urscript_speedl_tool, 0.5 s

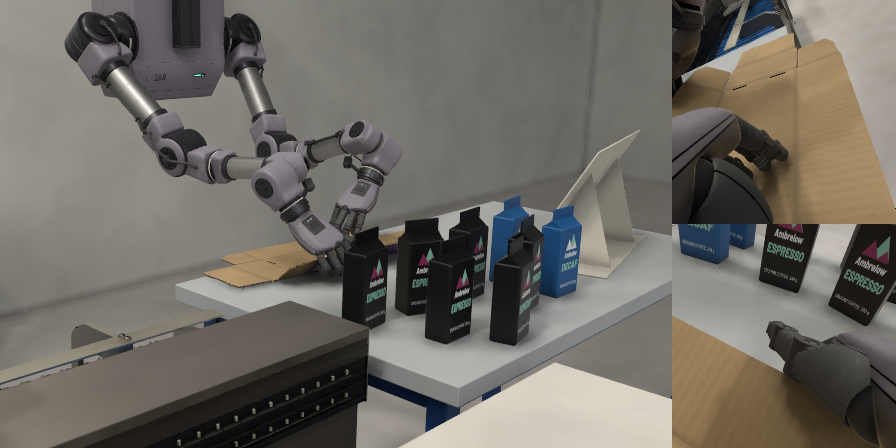R 11 542 1780, 20 93 29, 75 5 -66, 0, tips 64 96 80, 23 62 92, 5 63 97, -12 59 92, -30 54 79. L 30 534 2029, -14 99 8, 46 0 89, 96, tips 15 13 123, 26 -104 125, 5 -106 125, -16 -106 122, -40 -102 103. Base. Camera 1354, 1 24 97, 100 -3 0

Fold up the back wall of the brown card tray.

speedl(in_tool([0.022, -0.130, -0.008, -0.08, 0.25, -0.19]), a=5) # right
rq_move(255) # right
set_thumb([0.000, 0.000, 0.000]) # right
set_index([0.000, 0.000, 0.000]) # right
set_middle([0.000, 0.000, 0.000]) # right
set_ring([0.000, 0.000, 0.000]) # right
set_little([0.000, 0.000, 0.000]) # right
speedl(in_tool([0.000, 0.000, 0.000, 0.00, 0.00, 0.00]), a=5) # left
rq_move(1) # left
set_thumb([0.000, 0.000, 0.000]) # left
set_index([0.000, 0.000, 0.000]) # left
set_middle([0.000, 0.000, 0.000]) # left
set_ring([0.001, -0.003, 0.000]) # left
set_little([0.000, 0.000, 0.000]) # left
set_base([0.000, 0.000, 0.000])
